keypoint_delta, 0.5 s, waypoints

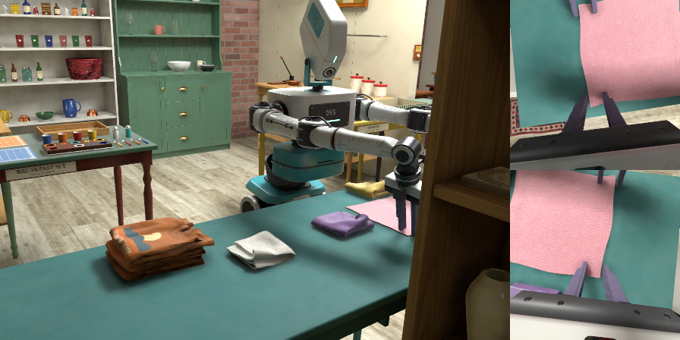R 460 553 1266, 20 96 20, 56 6 -83, 36. L 648 553 1386, -26 96 -11, -56 -5 83, 36. Base. Camera 1350, 1 29 96, 100 -2 0

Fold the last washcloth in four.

R496502506504501493497500505 L496502506506501494498499506 B500500500
